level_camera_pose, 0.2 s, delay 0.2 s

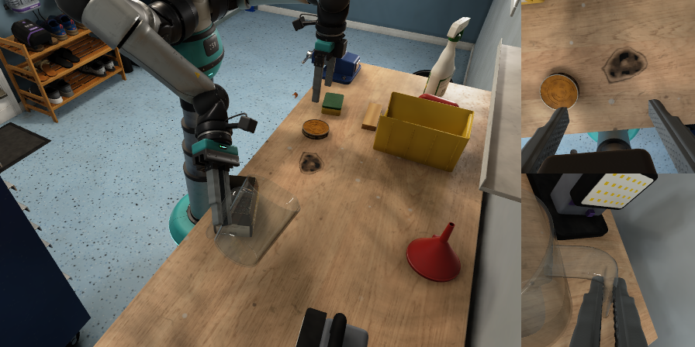R -65 500 425, 12 51 -85, -67 -59 -45, 9. L 162 491 854, 0 100 0, -46 0 -89, 80. Camera 714, 0 68 73, 100 -1 0
R484625356512551415433441455009 L540623464500600500454500411080

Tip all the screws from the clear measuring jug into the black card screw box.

R477631355494558419411460478000
